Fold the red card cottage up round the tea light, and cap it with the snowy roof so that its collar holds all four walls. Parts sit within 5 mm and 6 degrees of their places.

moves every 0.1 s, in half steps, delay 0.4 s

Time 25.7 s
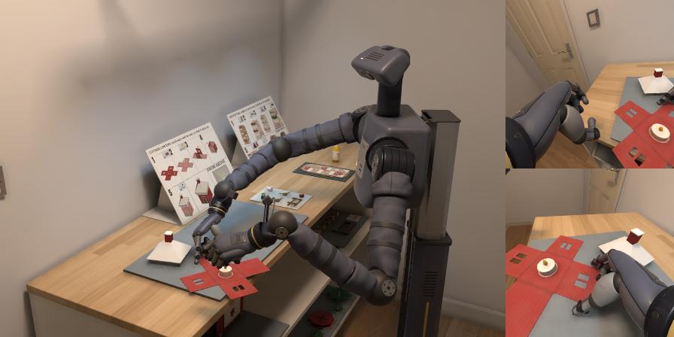C521 R463717641525586454412500453065t516491624i515599626m506543574r490540566l479539559e520661737 L474686578467587536594526521017t517476606i517430607m506457574r490460566l479461560e577697564

hold
Rt498509501i500492501
Rt499528499i501473499m500500498r500501498l500500498
Rt500544494i502458494m500500497r500500497
R502512500t500539492i503462492m500500497l501500497
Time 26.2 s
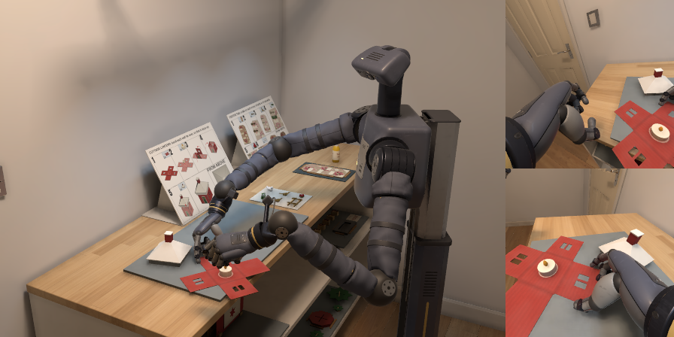C521 R463717641524586454412500453053t518500624i516592625m506543574r490540566l479539559e520661738 L474685578467587536594526521017t517476606i517430607m506457574r490460566l479461560e577697564

Rt499530495i501471495m500500497r500500497
Rt499523497i501478497m500500497r500500497l501501498
Rt498516499i500484499m500500497l500500498
Rt498511499i500489499m500500497r500500497l500500498 L495502505498500498500
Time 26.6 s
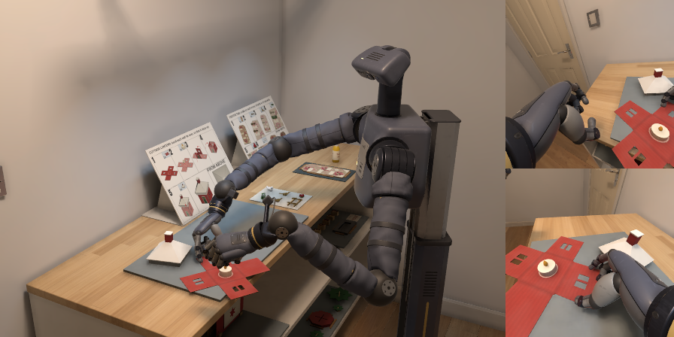C521 R463716641524586454412499453043t518507625i516586626m506543571r490540563l479539557e520661738 L474685578467587536594526521017t517476606i517430607m506457574r490460566l479461560e577697564

Rt497507500i499493500m500500497l500500498 L484514532494498487500
Rt497505500i499496500m500500497r500501497l500501498 L471526562490498476500e440492516
Rt497503500i499497500m500501498 L461532580485496471500e420490526
R501512506t497501500i499499500r499502499 L458532588483496469500e410486535
R502512525496498497500t497500500i499500500m500500502r499501501l500500501 L458534588483496469500
